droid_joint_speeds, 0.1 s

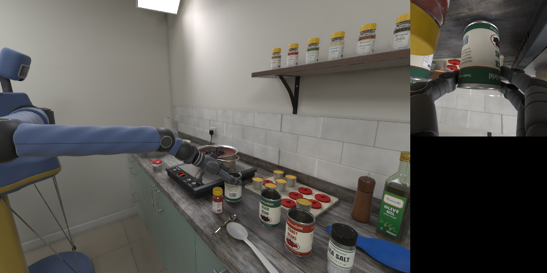R joints 87 121 -95 91 -29 -11 9, 386 -1171 111, 60 -56 -57, 68 73 0, 63, tips 0 -42 176, 15 45 178, -15 41 178. Torso joints 661. Base. Camera -324 -1437 468, 85 48 -22, 49 -87 -3

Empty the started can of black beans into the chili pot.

[-0.01, 0.03, 0.46, 0.03, -0.45, 0.00, 0.02, 0.68, 0.000, 0.000, 0.000, 0.000, 0.000, 0.000, 0.000, 0.000, 0.000, -0.006, 0.000, 0.000, 0.00]
